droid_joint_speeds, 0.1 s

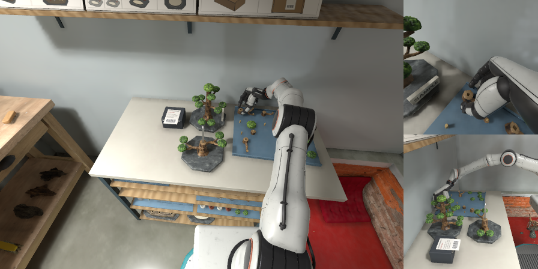R joints 16 67 49 34 54 -60, 878 -63 45, -5 38 -92, 99 15 0, 28, tips 21 32 177, 21 101 178, 9 62 105, -14 57 94, -31 55 85. Torso joints 573. Base. Camera 21 158 786, 65 2 -76, 3 -100 0

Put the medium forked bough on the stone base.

[0.00, 0.06, -0.02, 0.03, -0.03, -0.03, 0.80, 0.000, 0.000, 0.000, 0.000, 0.000, 0.000, 0.000, 0.000, 0.000, 0.000, 0.000, 0.000, 0.000, 0.000, 0.000, 0.000, 0.000, 0.000, 0.00]
